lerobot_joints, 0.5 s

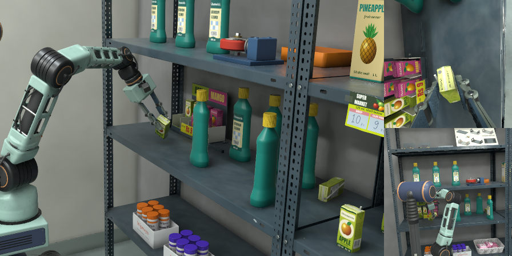R joints 62 25 95 99 -51 62 122, 572 56 96, 54 -9 -84, -83 -23 -51, 33. Torso joints 43. Base. Camera -264 -1479 532, 52 82 -25, 85 -53 3
{"j1.pos": 62.1, "j2.pos": 24.6, "j3.pos": 95.1, "j4.pos": 98.8, "j5.pos": -51.0, "j6.pos": 62.4, "j7.pos": 122.3, "grip.pos": 24, "t1.pos": 42.6, "forward.pos": 0.0, "left.pos": 0.0, "turn_left.pos": 0.0}

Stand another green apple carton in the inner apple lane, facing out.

{"j1.pos": 37.5, "j2.pos": 21.9, "j3.pos": 75.8, "j4.pos": 95.6, "j5.pos": -65.0, "j6.pos": 71.0, "j7.pos": 122.7, "grip.pos": 22, "t1.pos": 42.1, "forward.pos": 0.1, "left.pos": 0.2, "turn_left.pos": 0.0}
